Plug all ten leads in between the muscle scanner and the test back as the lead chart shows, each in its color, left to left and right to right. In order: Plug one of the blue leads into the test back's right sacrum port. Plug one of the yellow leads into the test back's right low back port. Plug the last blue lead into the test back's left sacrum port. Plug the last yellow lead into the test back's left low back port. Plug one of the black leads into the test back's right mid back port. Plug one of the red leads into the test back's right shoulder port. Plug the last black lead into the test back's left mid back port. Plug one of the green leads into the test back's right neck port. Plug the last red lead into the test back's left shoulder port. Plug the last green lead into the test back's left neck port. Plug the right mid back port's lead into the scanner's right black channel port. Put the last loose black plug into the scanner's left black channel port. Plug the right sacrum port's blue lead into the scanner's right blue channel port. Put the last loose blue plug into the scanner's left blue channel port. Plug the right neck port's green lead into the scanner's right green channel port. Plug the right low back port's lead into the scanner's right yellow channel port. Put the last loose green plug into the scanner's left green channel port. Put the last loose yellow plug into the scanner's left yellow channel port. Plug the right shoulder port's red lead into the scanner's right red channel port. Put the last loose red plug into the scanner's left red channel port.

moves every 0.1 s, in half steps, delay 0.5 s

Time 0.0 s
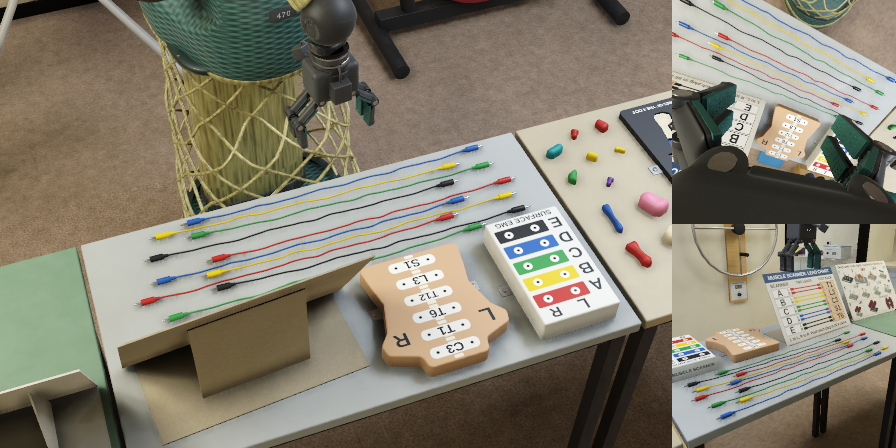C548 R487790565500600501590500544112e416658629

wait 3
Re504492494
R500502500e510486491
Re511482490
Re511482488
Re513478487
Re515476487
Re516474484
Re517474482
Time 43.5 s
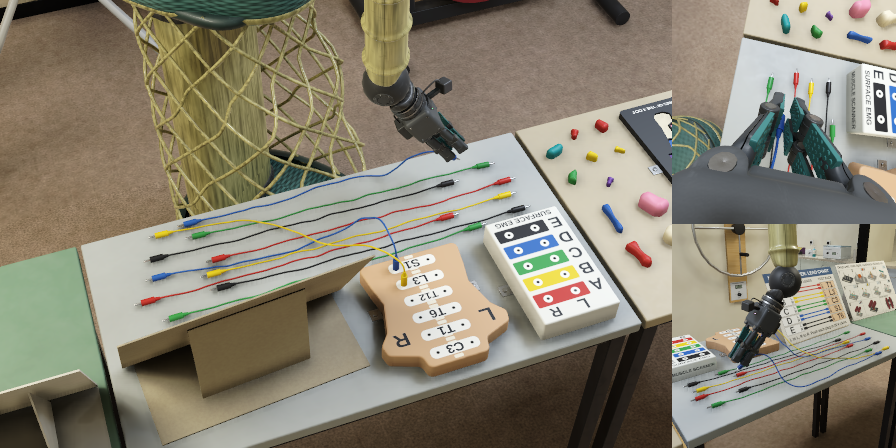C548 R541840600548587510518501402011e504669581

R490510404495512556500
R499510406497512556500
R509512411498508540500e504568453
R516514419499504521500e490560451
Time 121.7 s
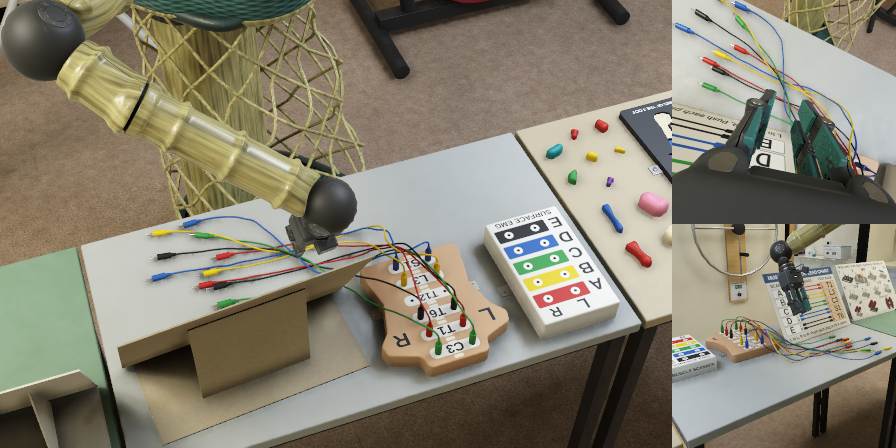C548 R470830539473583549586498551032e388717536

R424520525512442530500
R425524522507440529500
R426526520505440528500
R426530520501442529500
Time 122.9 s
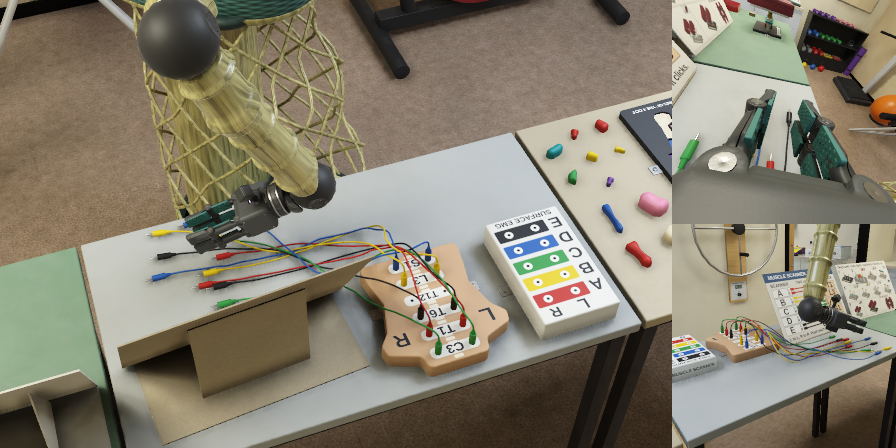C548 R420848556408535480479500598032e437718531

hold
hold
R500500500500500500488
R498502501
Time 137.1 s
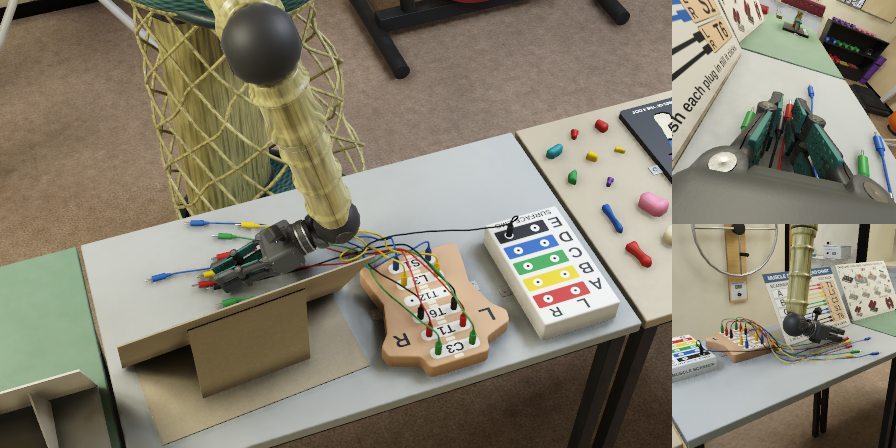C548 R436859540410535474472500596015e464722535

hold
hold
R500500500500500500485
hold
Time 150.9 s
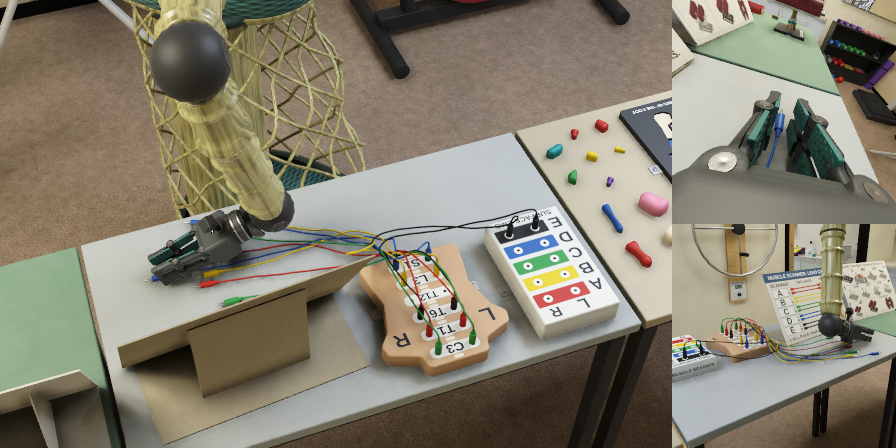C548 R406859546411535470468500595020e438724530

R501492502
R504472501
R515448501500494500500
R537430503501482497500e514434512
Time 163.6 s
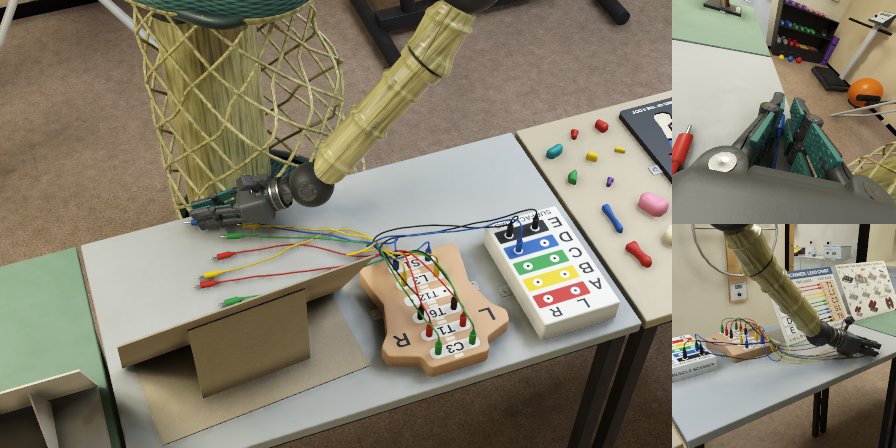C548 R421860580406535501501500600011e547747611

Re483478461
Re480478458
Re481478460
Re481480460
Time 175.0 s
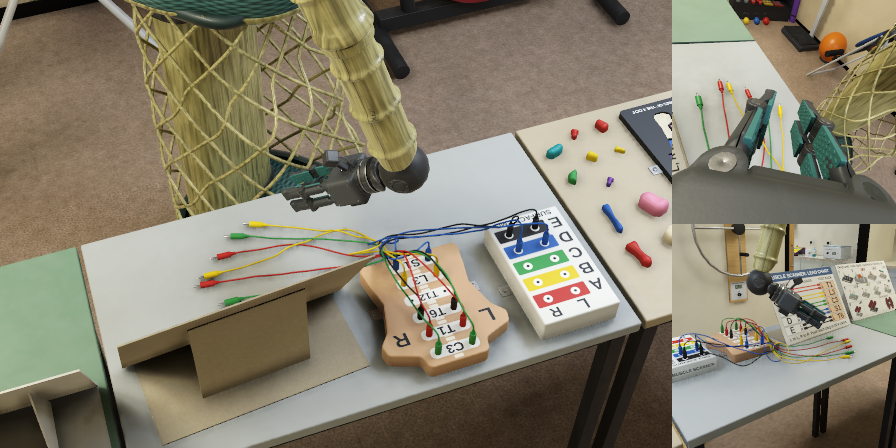C548 R466834567414547521524501597032e482690552

R465542503e501542491
R482524504e501524496
R492508502e499508498
Re497500499
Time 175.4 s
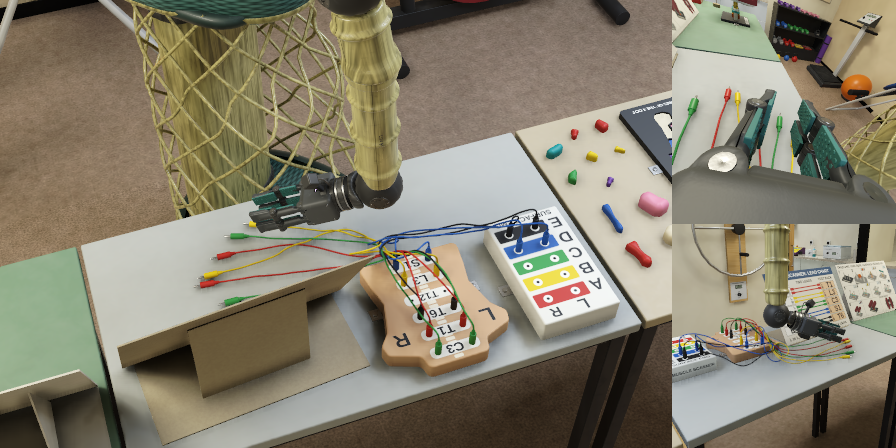C548 R450849568406534505505500600032e496709553

hold
R501500502500500500488
R499500504
R496502508500502500500
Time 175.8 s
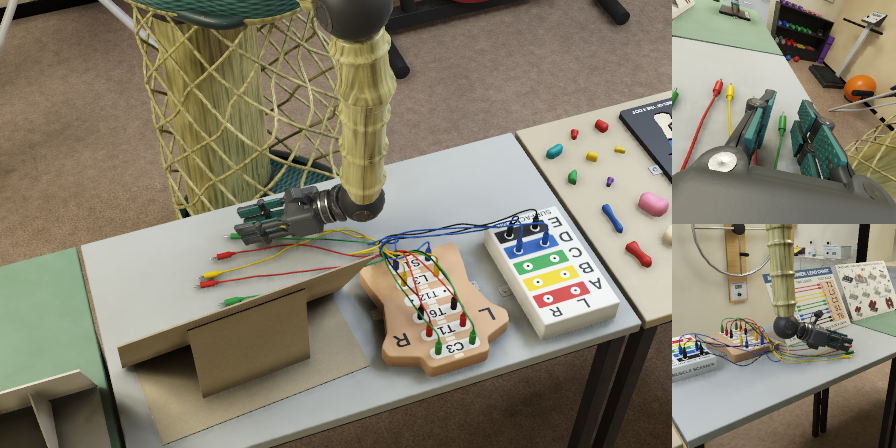C548 R445855569406535504504500600032e496715552

R494504508500504500500
R494506506500504500500
R495508504
R494508502
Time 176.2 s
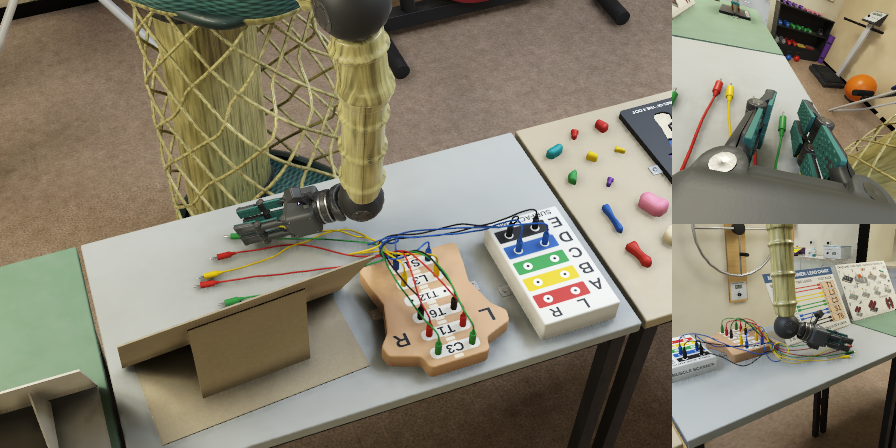C548 R445855569406535504504500600021e496715552

R494508502
R492508502
R492508502
R494508502
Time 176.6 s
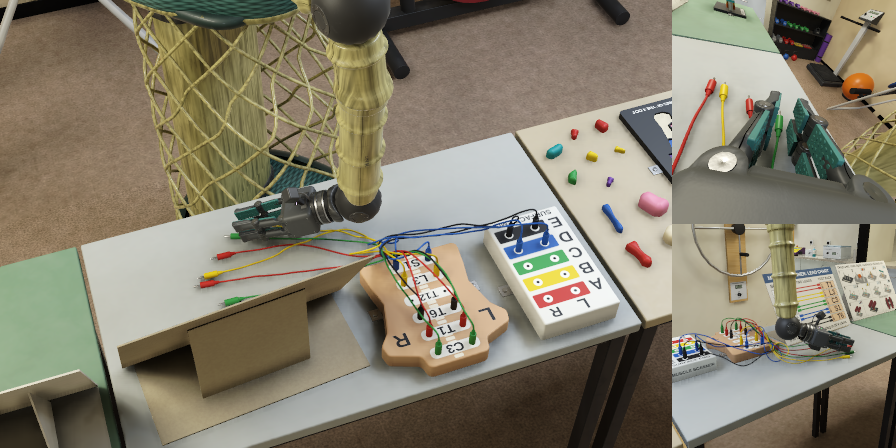C548 R443857570406535506507500600020e496717551

R494508502
R494508502
R500500500
hold
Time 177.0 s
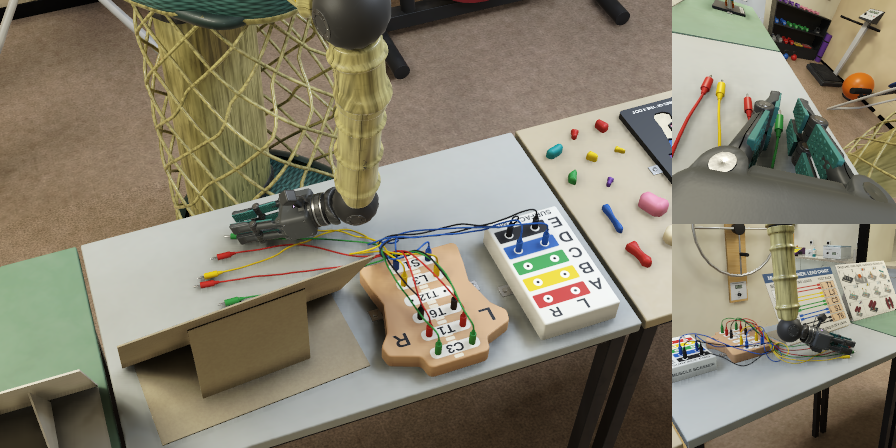C548 R442859571406535506507500600020e496719551

R500500500
hold
hold
hold
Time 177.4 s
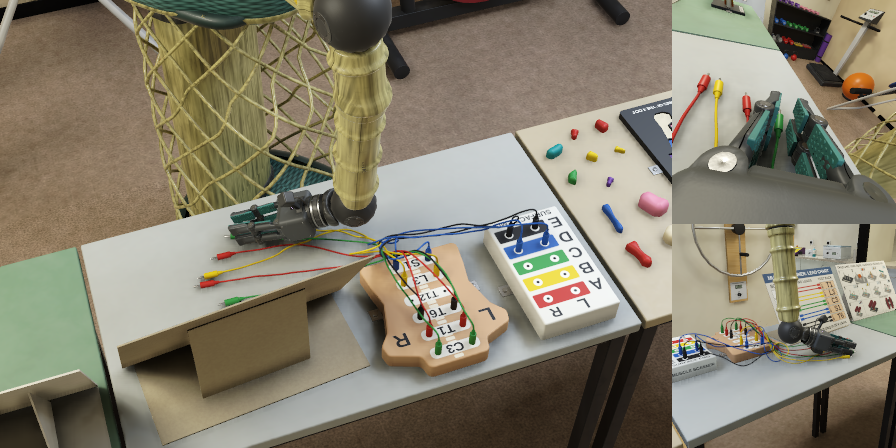C548 R441860571406535506507500600020e496719551

R500500500500500500480
hold
hold
hold
R501496502
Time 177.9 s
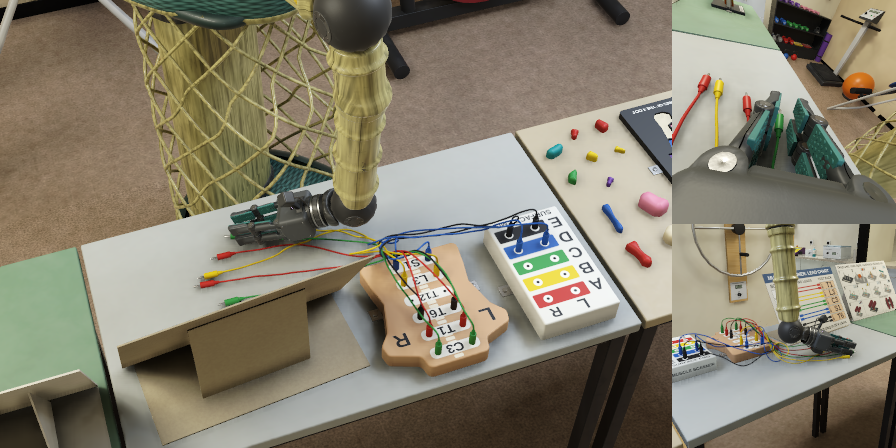C548 R441860571406535506507500600020e496719551

R503476501
R510452499
R527432498498500494500e481422506
R547422495498500486500e470398510
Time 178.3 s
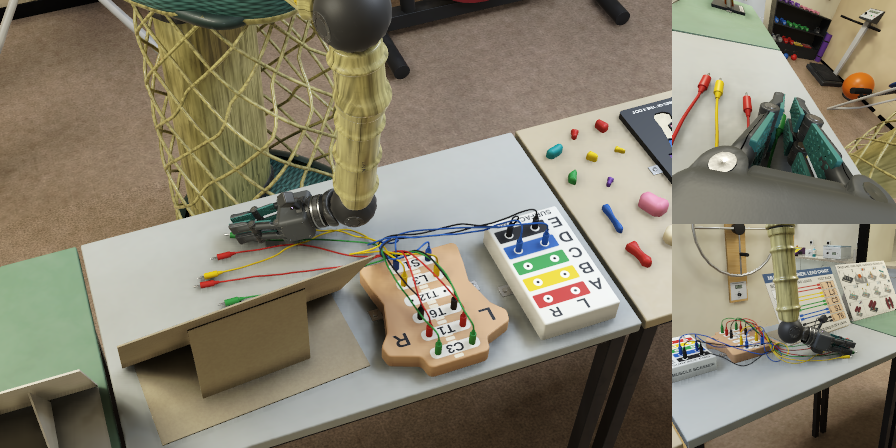C548 R441860571406535506507500600011e496719551

R572424494500500473500e456384514
R592434493498498463500e444382514
R608446495497498459500e439398513
R614460495499498456500e440418511
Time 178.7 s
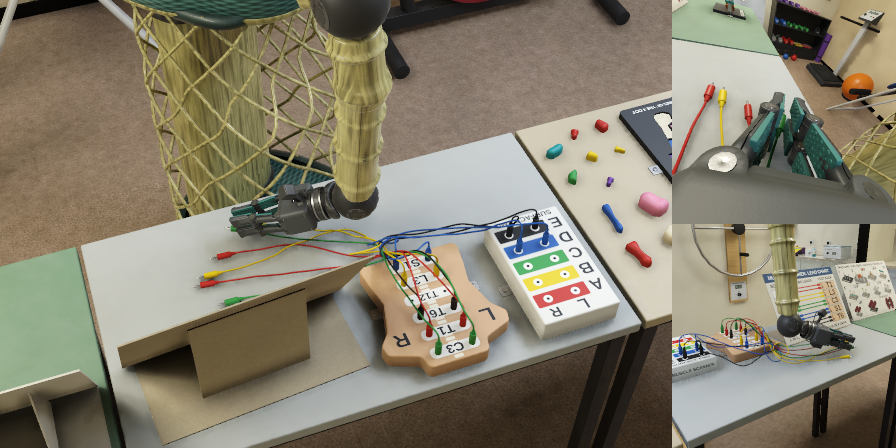C548 R444850570407537506507501600011e494709552

R618470494498498454500e444436508
R620476495498500454500e449448504
R620482495500500454500e452462501
R622486492499498452500e455474498
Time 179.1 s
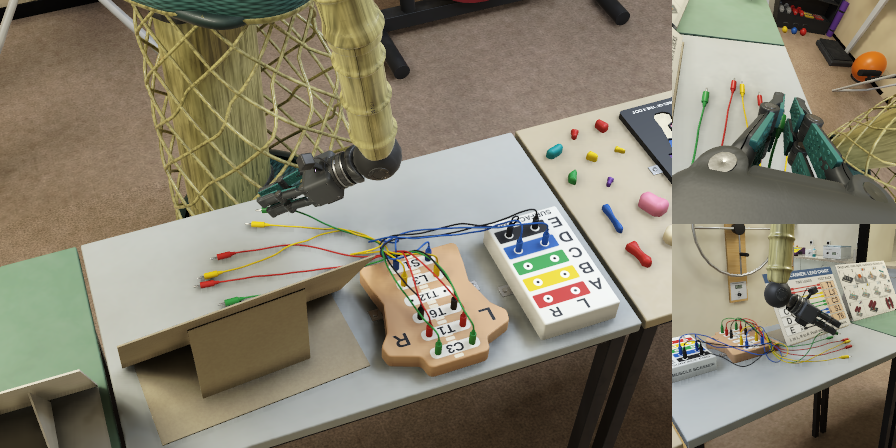C548 R464836568420560504506501600011e483684555

R622488488497498453500e460484494
R623490485497498453500e468492491
R622492482499498452500e471500488
R622494475499498452500e474506485
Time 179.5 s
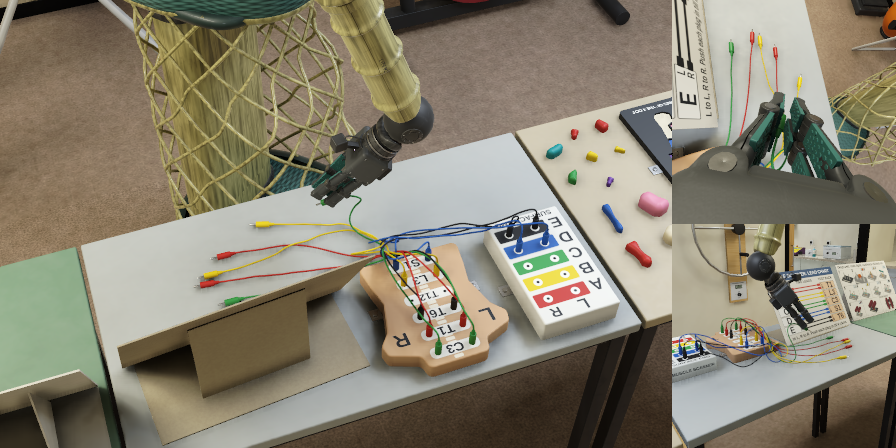C548 R490830567444583503505500600011e472672557

R620498468499498452500e477516480
R615502459499498452500e480524477
R611506447499500452500e481532475
R609510442499500452500e486544471
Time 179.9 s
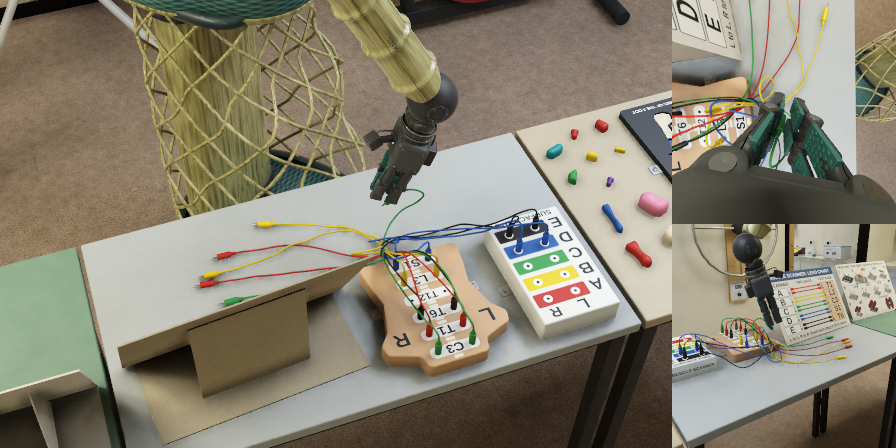C548 R517828564476597500503500600011e465670555

R604520439499498458500e499554471
R598528439500498466500e512562473
R581542453500500479500e529564480
R562552471e542560488
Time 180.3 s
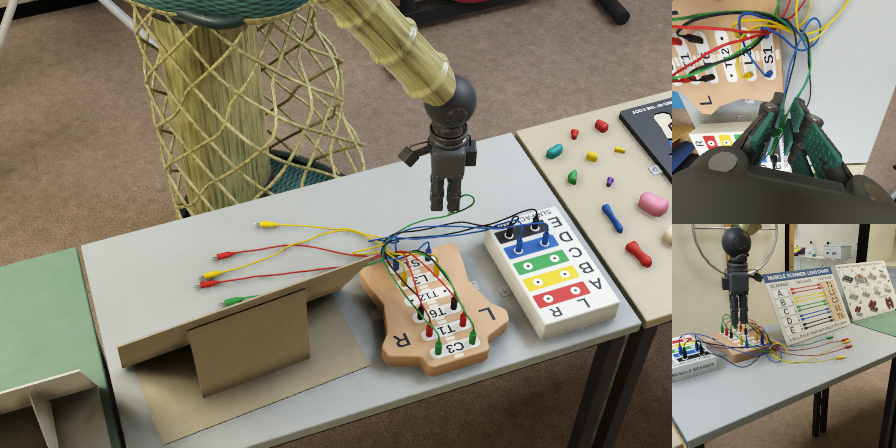C548 R543827555511599500502500600011e461675551

R537552486e543544497
R518544496e534528502
R503526501e520514502
R498510501e507504502
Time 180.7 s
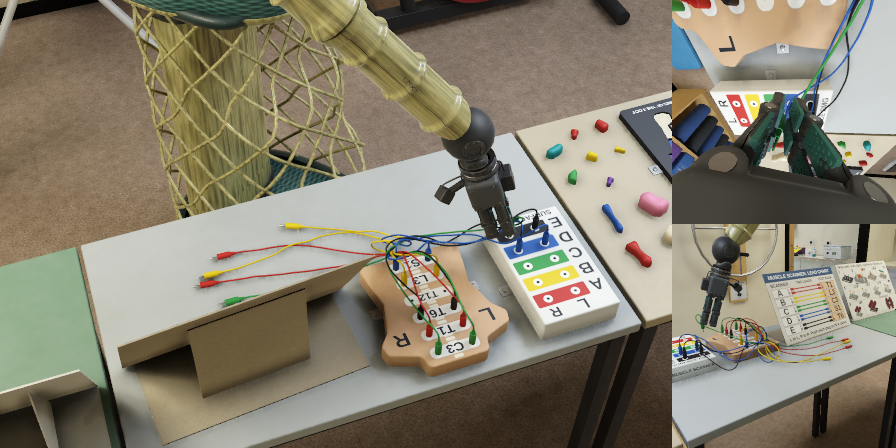C548 R564833543533594501501499600011e463689545

Re503500501
hold
R501502502498500501500
R503506501493500498500
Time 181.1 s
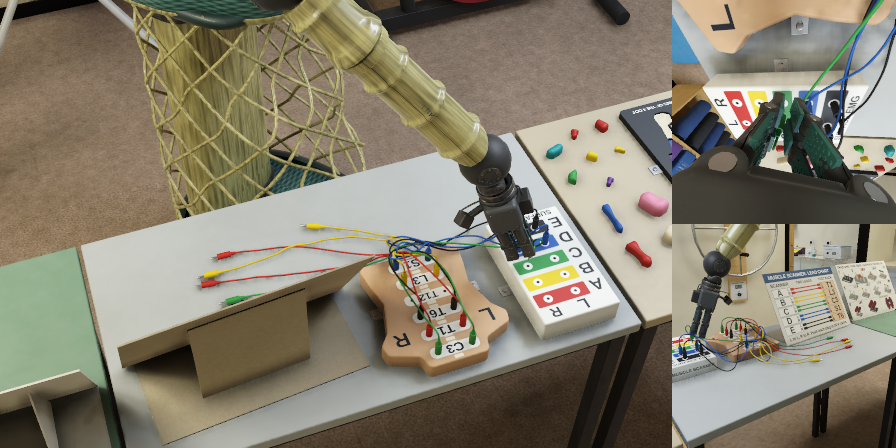C548 R569842541534594500501500600011e470696544

R503508501489500497500e559464540
R501508502
R501508502496500501500
R497510499
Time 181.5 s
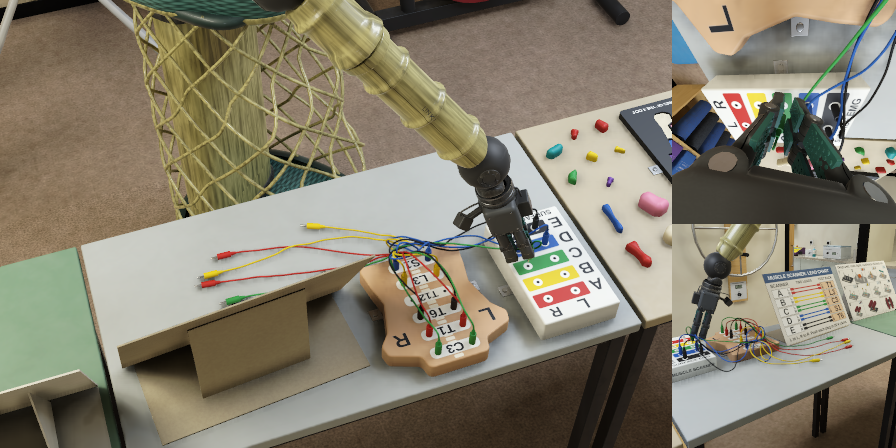C548 R569842541534594499501500600011e471695545

R499512498
R501510502
R501510502
R501514502
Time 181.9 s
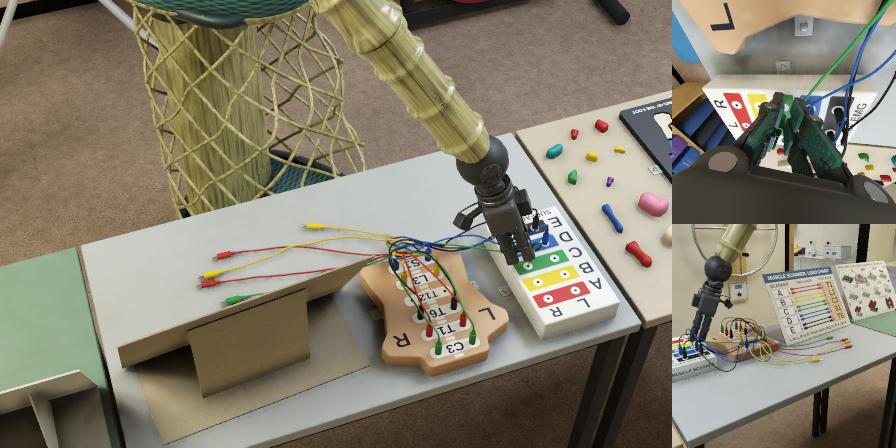C548 R569844541535593495501505600011e480691550

R500514500
R500516500
R500518500
R500520500
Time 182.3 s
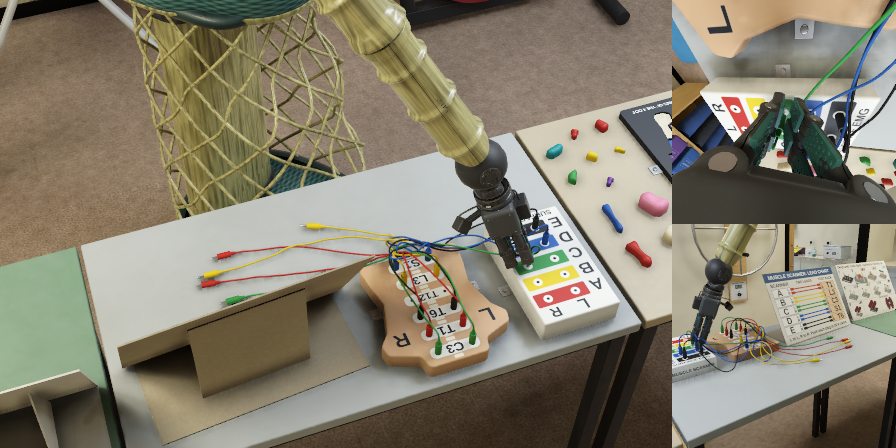C548 R569846541535593494501506600011e482692551

R500518500
R500500500501500502500
hold
hold
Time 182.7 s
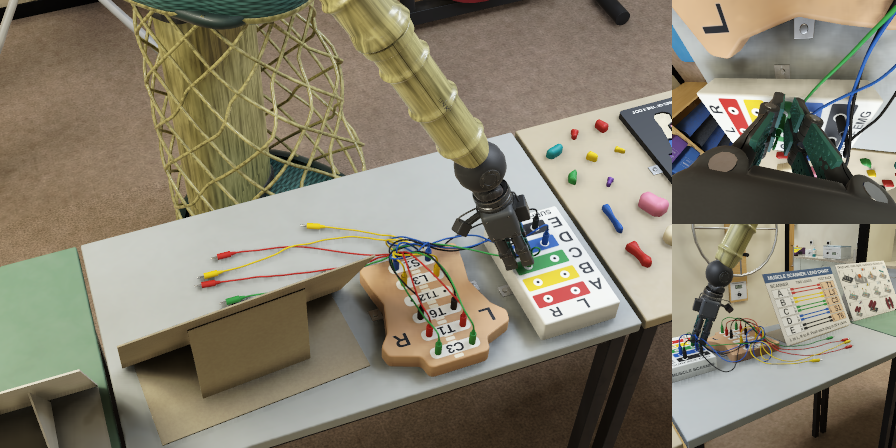C548 R569848541536593494501505600011e484692552

hold
hold
hold
R500500500499500503514
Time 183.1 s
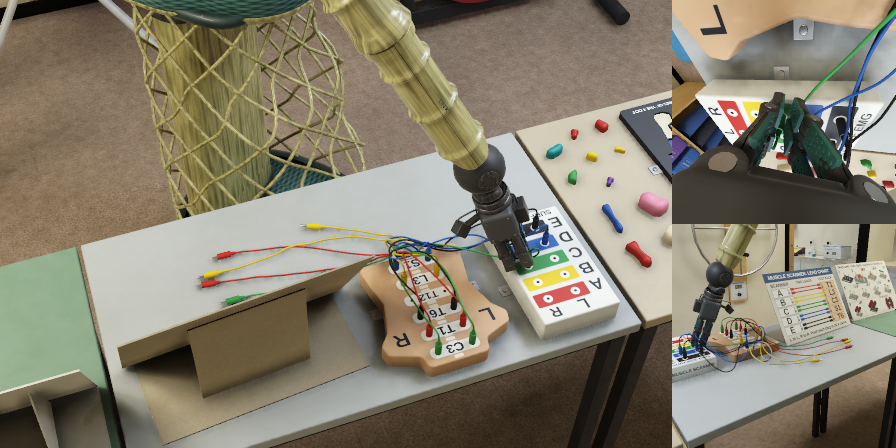C548 R569848541536593495501505600011e483693551

R500500500499500503509
hold
hold
R496492501
